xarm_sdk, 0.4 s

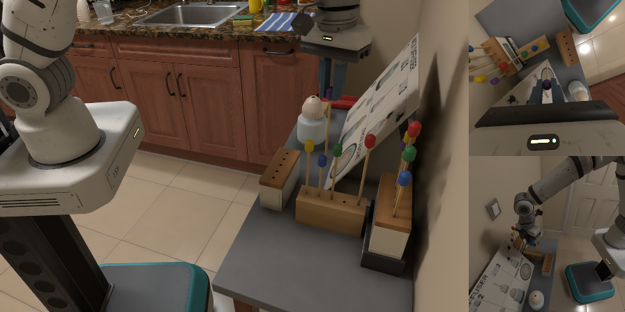R 627 -8 1056, 1 0 -100, -73 68 -1, 16. Base. Camera 494 -582 1342, -9 80 -59, 99 4 -9
arm.set_servo_cartesian([626.9, -8.1, 1055.9, -179.6, 0.1, -132.7])
arm.set_gripper_position(122)
base.move(0.0, 0.0, 0.0)

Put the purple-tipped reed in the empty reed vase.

arm.set_servo_cartesian([586.3, 21.0, 1048.7, -180.0, 0.2, -114.0])
arm.set_gripper_position(0)
base.move(0.2, 0.0, 0.0)
